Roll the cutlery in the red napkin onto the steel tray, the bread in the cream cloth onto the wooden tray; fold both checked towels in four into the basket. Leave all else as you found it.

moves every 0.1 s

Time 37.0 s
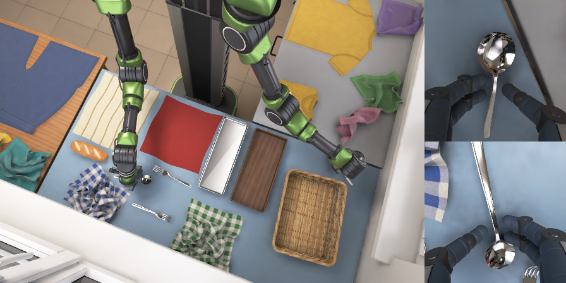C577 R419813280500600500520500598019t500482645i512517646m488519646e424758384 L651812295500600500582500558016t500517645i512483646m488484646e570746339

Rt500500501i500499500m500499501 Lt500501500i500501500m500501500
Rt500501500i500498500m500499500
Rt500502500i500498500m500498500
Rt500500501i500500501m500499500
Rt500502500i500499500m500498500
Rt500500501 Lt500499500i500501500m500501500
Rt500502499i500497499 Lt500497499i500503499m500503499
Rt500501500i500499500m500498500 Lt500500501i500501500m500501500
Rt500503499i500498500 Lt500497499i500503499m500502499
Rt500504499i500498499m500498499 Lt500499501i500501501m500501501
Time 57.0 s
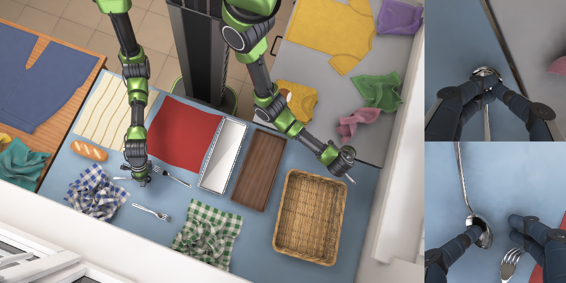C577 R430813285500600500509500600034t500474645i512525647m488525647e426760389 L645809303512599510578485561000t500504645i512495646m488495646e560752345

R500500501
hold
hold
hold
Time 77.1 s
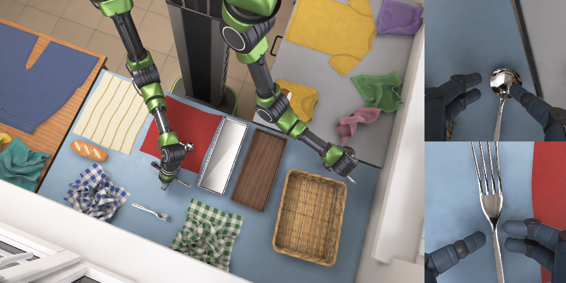C577 R459816282500600500545500589020t500481629i512518630m488518630e437756380 L641810299500600500573500568036t500527645i512474647m488474647e562751344

hold
hold
R499500501
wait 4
L500500501
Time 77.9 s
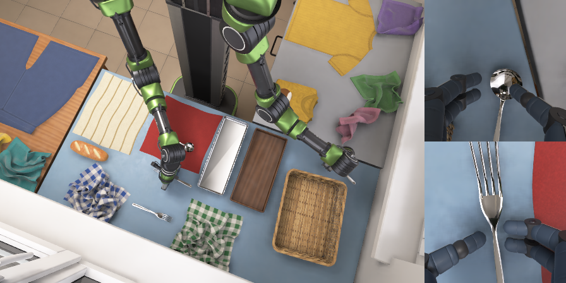C577 R459817282500600500545500589020t500481629i512518630m488518630e437756380 L641810299500600500573500568036t500527645i512474647m488474647e562751344

L500502501
L500503501
L499503501
L499503501
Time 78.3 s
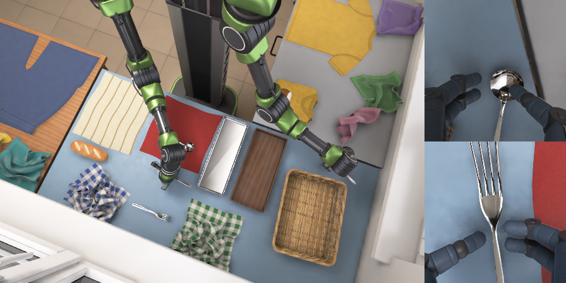C577 R459817282500600500545501589020t500481629i512518630m488518630e437756380 L641811299500600500573500568036t500527645i512474647m488474647e563751344

L499503501
L499504501
L500504501
L500504501
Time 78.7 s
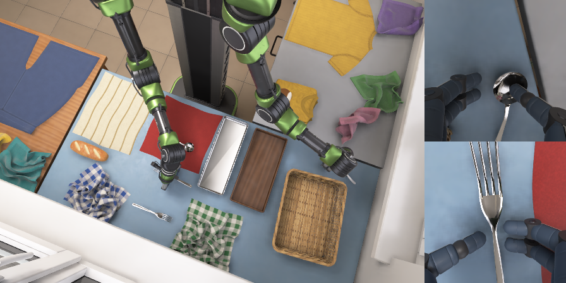C577 R459817282500600500545501589020t500481629i512518630m488518630e437756380 L641813299500600500573500568036t500527645i512474647m488474647e563751344

L500503501
L499503501
L499504501
L500499501
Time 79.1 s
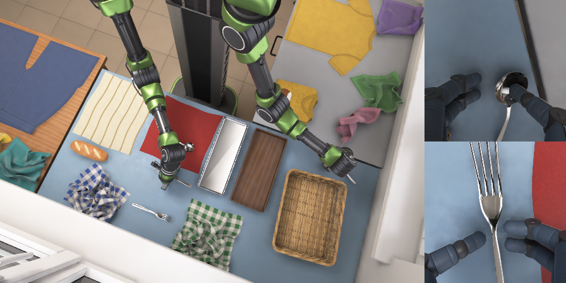C577 R458817283500600500545501589020t500481629i512518630m488518630e437756380 L641813299501600500573500568036t500527645i512474647m488474647e563751343

L499499501
hold
Lt500500501
hold
hold
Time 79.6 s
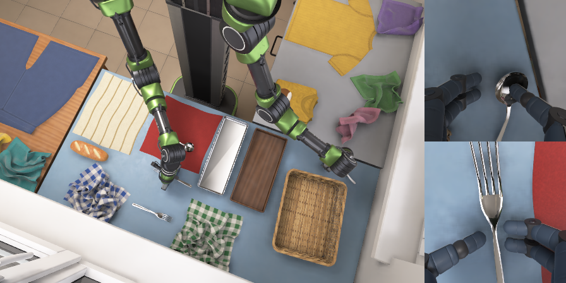C577 R459817282500600500545501589020t500481629i512518630m488518630e437756380 L641813299500600500573500568036t500527645i512474647m488474647e563751344

L500499502t500498500i500502500m500502500
L501500503t500496499i500503499m500503499
L502500503t500492498i500506499m500506499
L502500504t500491497i500507498m500506498
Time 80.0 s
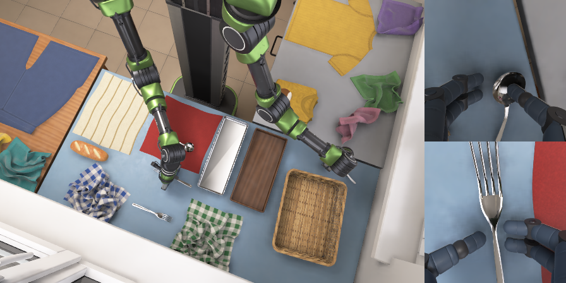C577 R459817282500600500545501589020t500481629i512518630m488518630e437756380 L642813300500600500573500568028t500523645i512478646m488478646e563751344

L502499503t500489497i500509498m500508498
L502499503t500493498i500506499m500506499
L502498503t500493498i500506499m500506499
L502498504t500503503i500499502m500498502
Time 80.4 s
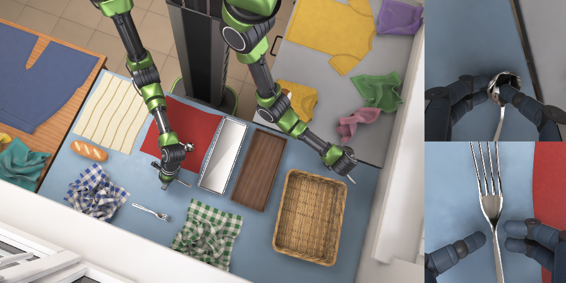C577 R459817282500600500545501589020t500481629i512518630m488518630e437756380 L642813300500600500573500568012t500514642i512485645m488484644e563751344

Lt500502503i500500502m500500502
L501497503t500502503i500501502m500500502
L500497502t500498501i500503501m500503501
L500496501t500496500i500505500m500504500
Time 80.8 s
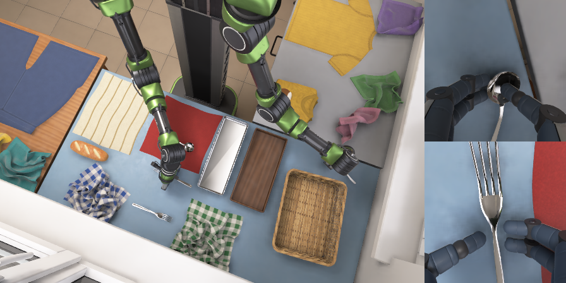C577 R459817282500600500545501589020t500481629i512518630m488518630e437756380 L643813301500600500573500568013t500515645i512486647m488485647e563751344

L500496501m500505500
L500496501t500496499i500505499m500504499
L500496502t500491497i500508497m500507498
L500496502t500488495i500510496m500509496
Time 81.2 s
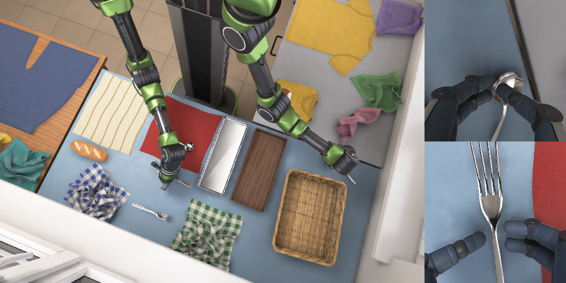C577 R459817282500600500545501589020t500481629i512518630m488518630e437756380 L643812301500600500573500568000t500508644i512492645m488491645e563751344

Lt500500501i500502500m500502500
L499498501t500504502i500498501m500498501
Lt500499500i500502500m500501500
Lt500493497i500506498m500505498
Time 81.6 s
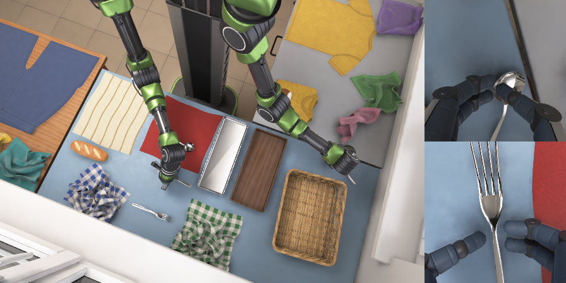C577 R459817282500600500545501589020t500481629i512518630m488518630e437756380 L643812301500600500573500568001t500509645i512492646m488491646e563751344

L499498501t500489495i500509497m500508497
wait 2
Li500505498m500505499
hold
L500498501t500494498
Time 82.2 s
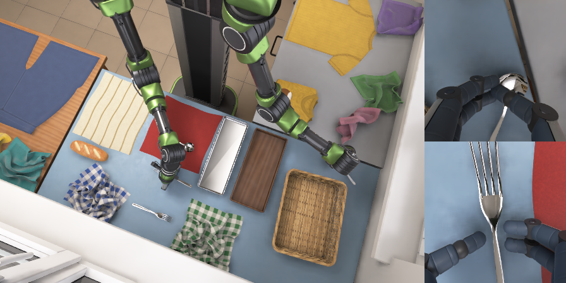C577 R459817282500600500545501589020t500481629i512518630m488518630e437756380 L643811301500600500573500568000t500503642i512497645m488496645e563751344

Li500505498m500505498
hold
Lt500494497i500506497m500506497
hold
Lt500494497
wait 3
Lt500497499i500503499m500503499
R499500501 Lt500503502i500499501m500498501
R499501501
Lt500502501
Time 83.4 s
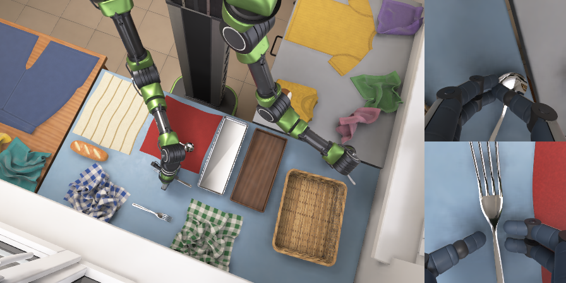C577 R459817282500600500545500589020t500481629i512518630m488518630e437756380 L643811301500600500573500568000t500505644i512495646m488495645e563751344

R500501501
Li500501500
R500501501 Lm500501500
hold
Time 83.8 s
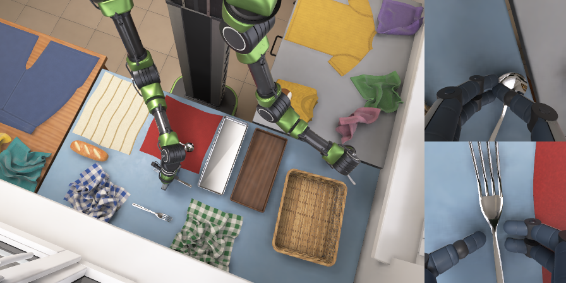C577 R459818282500600500545500589020t500481629i512518630m488518630e437756380 L643811301500600500573500568000t500505644i512495646m488494646e563751344

hold
R499500501
hold
hold
R500501501
hold
Rt500500501
Lt500499500
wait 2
R500499501t500504500i500495500m500495500
R500500501
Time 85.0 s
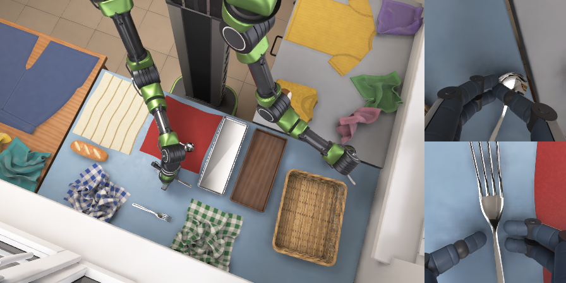C577 R459818282500600499545501589018t500482629i512517630m488517630e437756379 L643811301500600500573500568000t500505644i512496646m488495646e563751344

Rt500505500
Rt500504500i500495500m500495500
R499500502t500504500i500495500m500495500
Rt500504500i500495500
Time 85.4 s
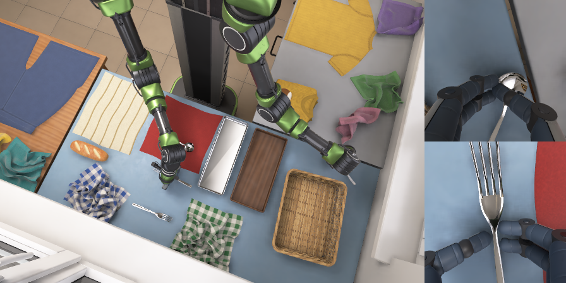C577 R459818282500600499545501589007t500487629i512511631m488511630e437756379 L643811301500600500573500568000t500505644i512496646m488495646e563751344

Rt500504501i500495500m500495500
Rt500501500i500500499m500499500
Rt500502498i500498498m500498498
Rt500504496i500497497m500496497
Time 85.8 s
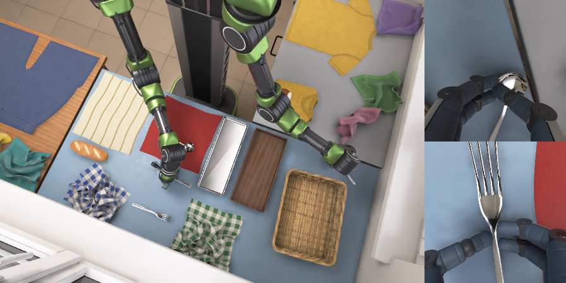C577 R459818282500600499545501589004t500488630i512510631m488510631e437756379 L643811301500600500573500568000t500505644i512496646m488495646e563751344

Rt500505496i500496498
Ri500496498
R500499501m500496498
Rt500504498
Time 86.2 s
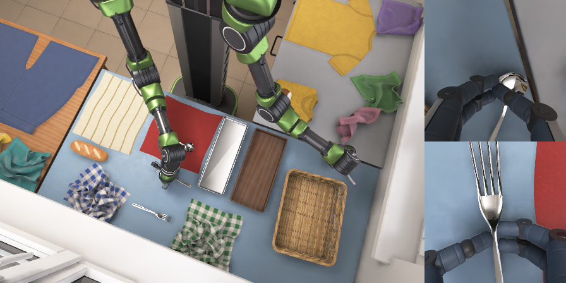C577 R459818282500600500545500589003t500489628i512509630m488509630e437756380 L643811301500600500573500568000t500505644i512496646m488495646e563751344

hold
hold
hold
hold
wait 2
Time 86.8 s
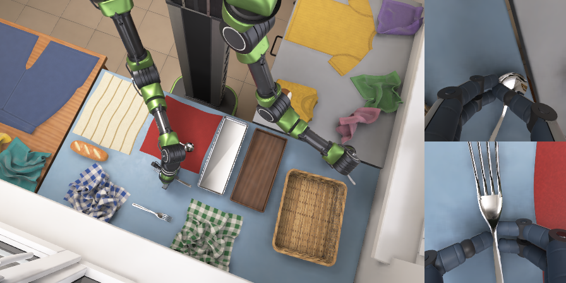C577 R459818282500600500545500589003t500489628i512509630m488509630e437756380 L643811301500600500573500568000t500505644i512496646m488495646e563751344

hold
hold
R499498501 L499497501
R499496501 L499495501t500502501i500499500m500499500
R499495501 L499494501t500509501i500492500m500493500
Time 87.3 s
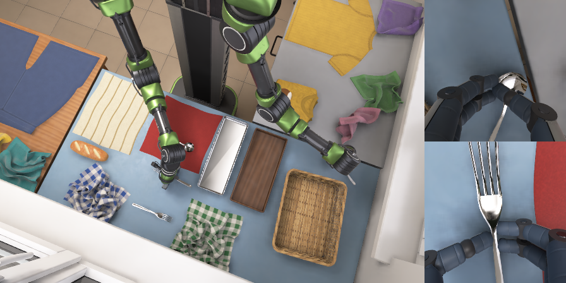C577 R459818282500600500545501589003t500489628i512509630m488509630e437756380 L643810301500600500573500568000t500505644i512495646m488494646e563751344

R500494501 L500494501t500507502i500494501m500495501
R500493501 L500494501t500512501i500488501m500489501
R500492501 Lt500504500i500495500m500496500
R500490501 L500496502t500509500i500491500m500491500
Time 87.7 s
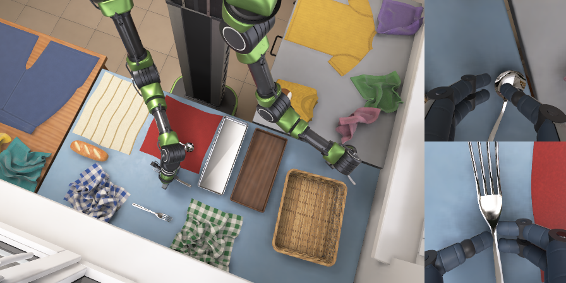C577 R459816282500600499545501589003t500489628i512509630m488509630e437756380 L643809301500600500573500568012t500515646i512486647m488486646e563751344

R499490501 L500496502t500503500i500497500m500497500
R499490501 Lt500507500i500493500m500492500
R499490501 L500496502t500503500i500496500m500496500
R500490502 Lt500506500i500493500m500493500
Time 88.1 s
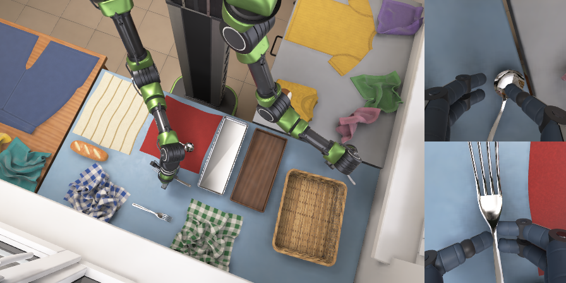C577 R459813282500600500545501589003t500489628i512509630m488509630e437756380 L643808301500600500573500568025t500522646i512480647m488479646e563751344

R500490501 L500496502t500503500i500496500m500497500
R500490501 Lt500506500i500494500m500494500
R500490501 L500496501
hold
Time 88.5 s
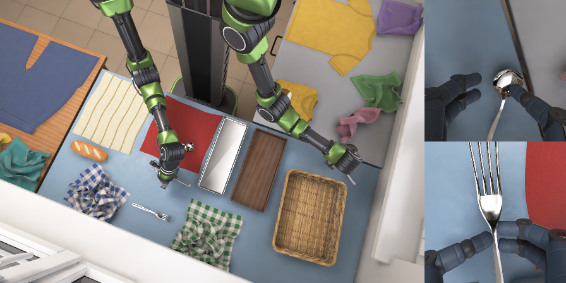C577 R459810282500600499545501589003t500489628i512509630m488509630e437756380 L643808301500600500573500568035t500527646i512474647m488474646e563751344

hold
R499497501
R499498501
hold
hold
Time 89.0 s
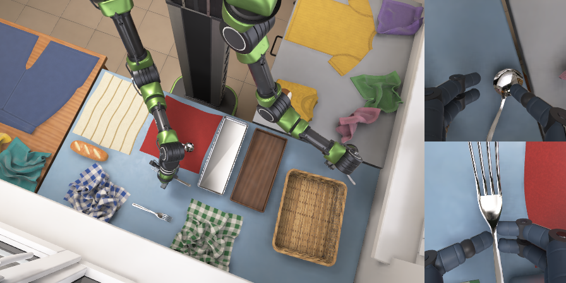C577 R459809282500600500545500589003t500489628i512509630m488509630e437756380 L643807301500600500573500568038t500528646i512473647m488473646e563751344

L499500502500501500500
Rt500504499m500495497 L500501502500502500500i500501500m500501500
L500503502500504500500
L500504502500505500500t500499500m500500501
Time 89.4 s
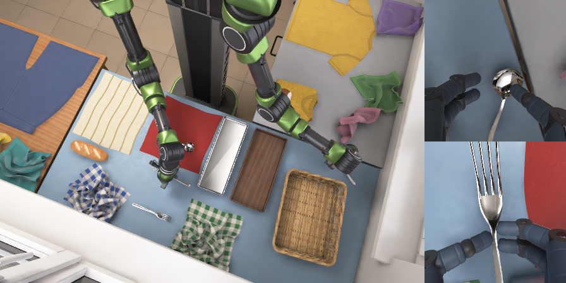C577 R459809282500600500545500589003t500489629i512509630m488509630e437756380 L643808301500600500575500567038t500528646i512474647m488473646e563751344

L500505502500506500500m500501500
L501506502500506500500
L501505502500505500500
L501504502500505500500
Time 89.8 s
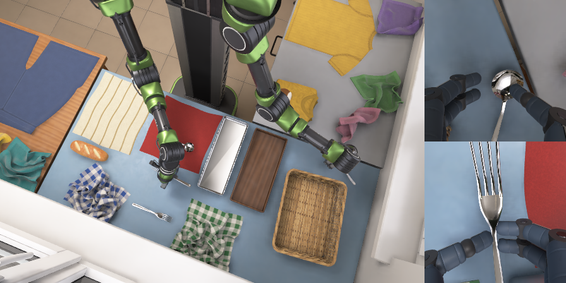C577 R459809282500600500545500589003t500489629i512509630m488509630e437756380 L644810302500600500579500562036t500527646i512474647m488474646e563751345

hold
hold
hold
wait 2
L499501501
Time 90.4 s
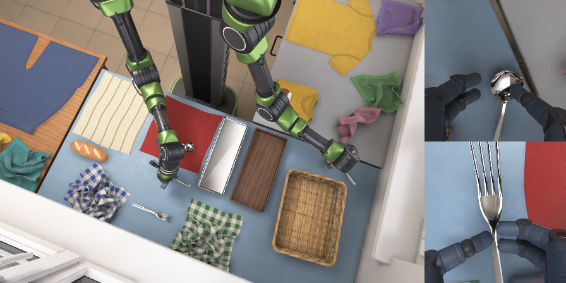C577 R459809282500600500545500589003t500489629i512509630m488509630e437756380 L644811302500600500580500560036t500527646i512474647m488474646e563751345

L499502501
L499503501
L500503501
L500503501
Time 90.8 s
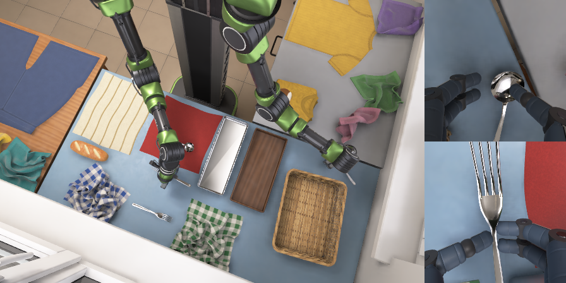C577 R459809282500600500545500589003t500489629i512509630m488509630e437756380 L644812302500600500580500560036t500527646i512474647m488474646e563751345

L500503500
L500503501
L500503501
L499503501
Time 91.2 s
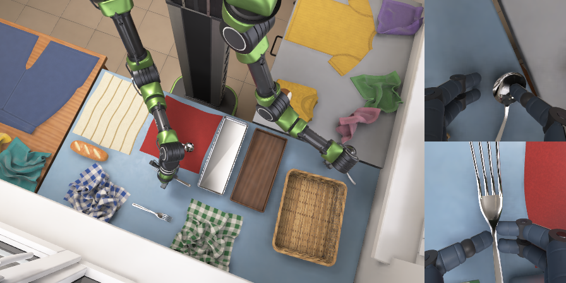C577 R459809282500600500545501589003t500489629i512509630m488509630e437756380 L644813302500600500580500560036t500527646i512474647m488474646e563751345

L499503501
L499503501
L500499501
L499499501
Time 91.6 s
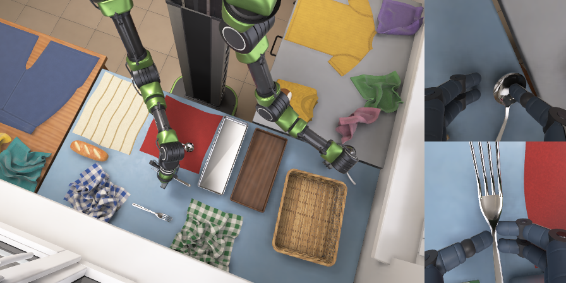C577 R458809283500600500545500589003t500489629i512509630m488509630e437756380 L644813302500600500580499560036t500527645i512474647m488474646e563751345

Lt500501500
hold
hold
hold
Rt500505497m500496498 L500499502t500499500i500502500m500501500
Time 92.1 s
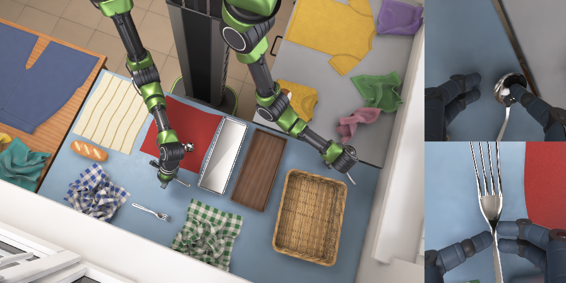C577 R459809282500600500545501589003t500489629i512509630m488509630e437756380 L644813302500600500580500560036t500527645i512474647m488474646e563751345

L501499502t500498500m500502500
L502499503t500494499i500505499m500504499
L502499503m500504499
L502499503t500493498i500506498m500505499
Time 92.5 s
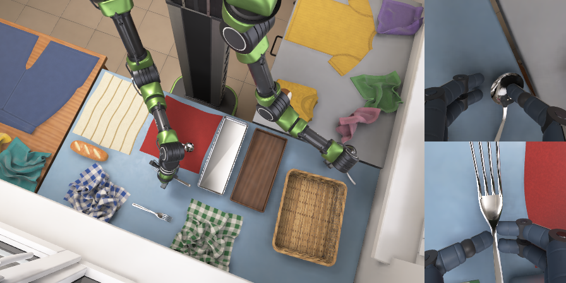C577 R459809282500600500545501589003t500489628i512509630m488509630e437756380 L645813302500600500580500560028t500522645i512478646m488477646e563751345

L502499503t500496499i500503499
L502499503t500496499i500504499m500504499
L502499503t500499500i500502500m500502500
L502499503t500499502i500502502m500502502
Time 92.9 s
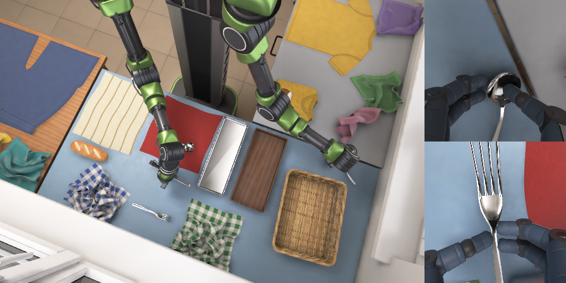C577 R459809282500600500545500589003t500489628i512509630m488509630e437756380 L645813303500600500580500560020t500519644i512482645m488481645e563751345

L502498503m500502502
L502498503t500498501i500503501m500503501
L502499503t500496501i500505500m500505500
L502499503t500495500i500505500m500505500
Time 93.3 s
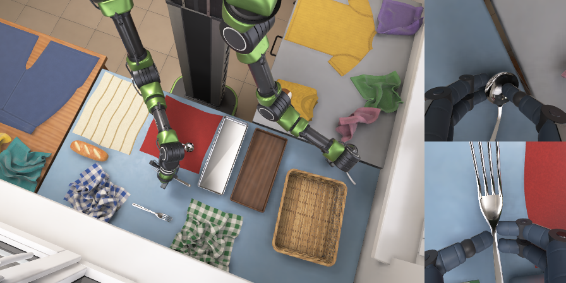C577 R459809282500600500545500589003t500489628i512509630m488509630e437756380 L646813303500600500580500560015t500516646i512485647m488484647e564751346

L502499503t500498499i500503499m500503499
L502500503t500496497i500504498m500504498
L502499503t500492497i500507498m500507498
hold
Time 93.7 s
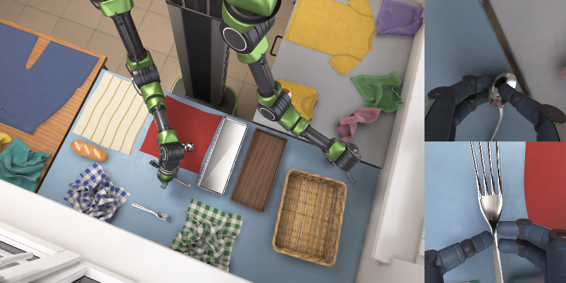C577 R459809282500600500545500589003t500489628i512509630m488509630e437756380 L647813304500600500580500560007t500512643i512489645m488488646e564751346

hold
hold
Li500503499m500504499
hold
Li500504499
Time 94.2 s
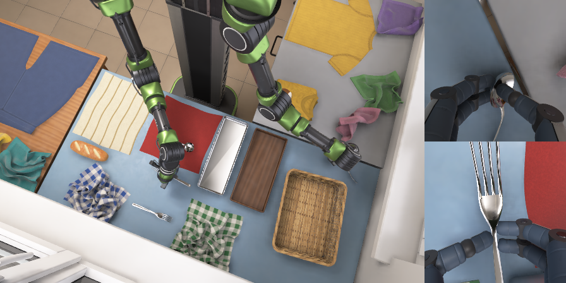C577 R459809282500600500545501589003t500489628i512509630m488509630e437756380 L647813304500600500580500560002t500510643i512491646m488491646e564751346

Lt500496499
hold
hold
Lt500493497i500506497m500506497
Lt500491497i500507497m500508497
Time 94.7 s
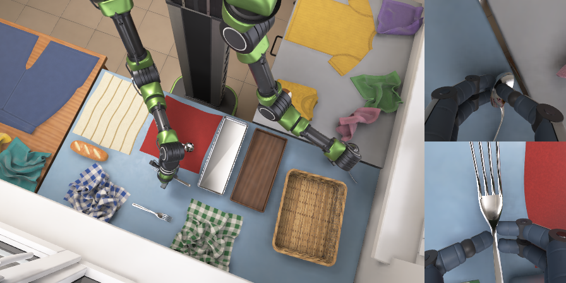C577 R459809282500600500545501589003t500489628i512509630m488509630e437756380 L647813304500600500580500560001t500510644i512491646m488491646e564751346

L499498501t500491496i500508497
hold
L499497501
L499497501
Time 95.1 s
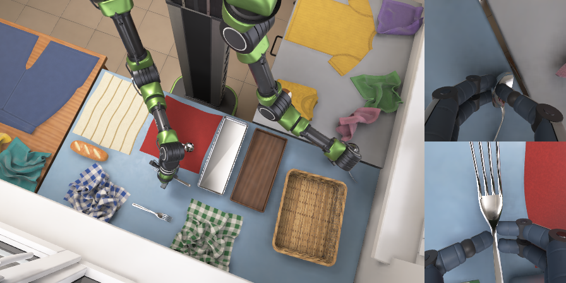C577 R459809282500600500545500589003t500489628i512509630m488509630e437756380 L647812304500600500580500560000t500509643i512492645m488492645e564751346

L499496501t500491497
L499496501
L500496501
L500496501
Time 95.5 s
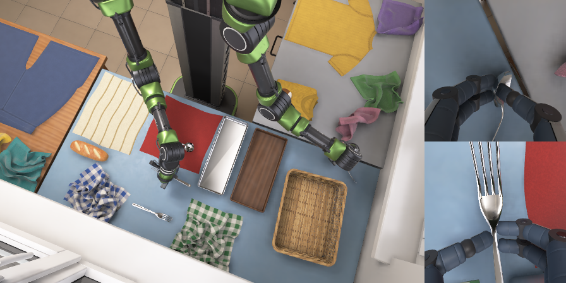C577 R459809282500600500545501589003t500489628i512509630m488509630e437756380 L647812304500600500580500560000t500508644i512492645m488492646e564751346

L500494501i500508497m500508497
L500492501
L500490501
L499488502
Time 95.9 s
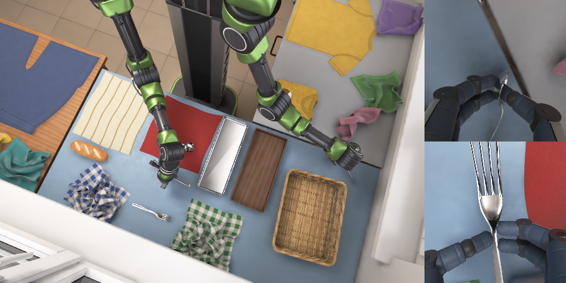C577 R459809282500600500545500589003t500489628i512509630m488509630e437756380 L647809304500600500580500560000t500508644i512493645m488493646e564751346

L499487502t500491496
L499486502
L500486501
L500486501
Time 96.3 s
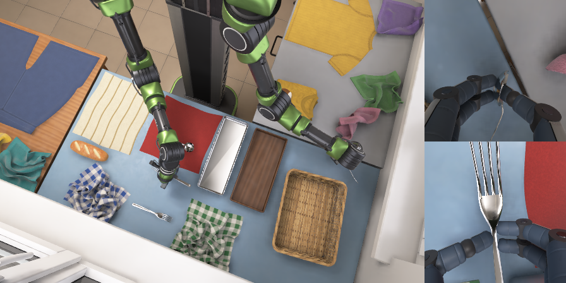C577 R459809282500600500545501589003t500489628i512509630m488509630e437756380 L647806304500600500580500560000t500508644i512493645m488493646e564751346

L500486501
L499486501
L499488501
L499490501
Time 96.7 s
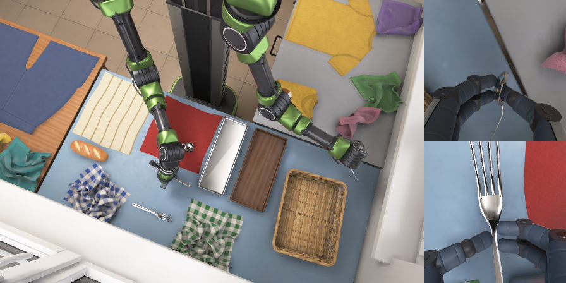C577 R459809282500600500545500589003t500489628i512509630m488509630e437756380 L647802304500600500580500560000t500508644i512493645m488493646e564751346

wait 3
L500498501
hold
hold
L498498501
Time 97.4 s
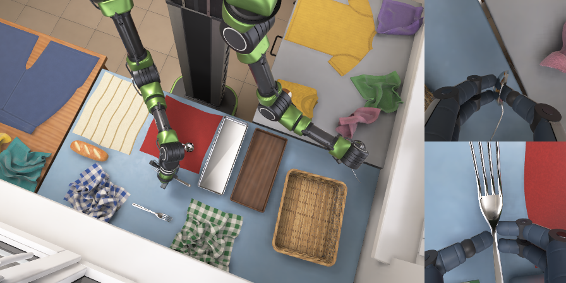C577 R459809282500600500545501589003t500489628i512509630m488509630e437756380 L647801304500600500580500560000t500508644i512493645m488493646e564751346

L496496501
L492493500499501500500
L487489500499502500500
L480483499499504500500
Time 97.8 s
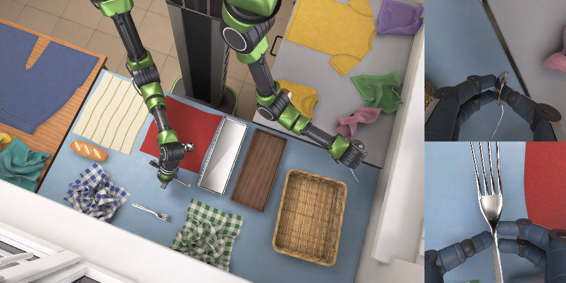C577 R459809282500600500545501589003t500489628i512509630m488509630e437756380 L645799304500600500581500559000t500508644i512493645m488493646e563752346

Rm500497499 L475479499500505500500
L470476498500506500500
L466475497500506500500
L463478496500508500500
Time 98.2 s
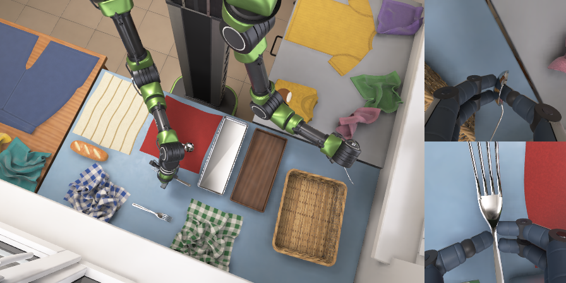C577 R459809282500600500545500589003t500489628i512509630m488509630e437756380 L637793303500600500584500555000t500508644i512493645m488493646e557754348

L460481495500509500500
L456487494500511500500
L454491493500512500500
L452494492500513500500t500490495i500506498
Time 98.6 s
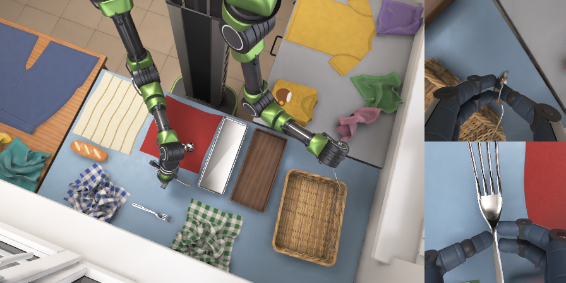C577 R459809282500600500545501589003t500489628i512509630m488509630e437756380 L622788300501600500590500544000t500508644i512493645m488493646e550758352

L451497492500514501500
L450498491500514501500
L449499491500515501500
L449499491499515500500
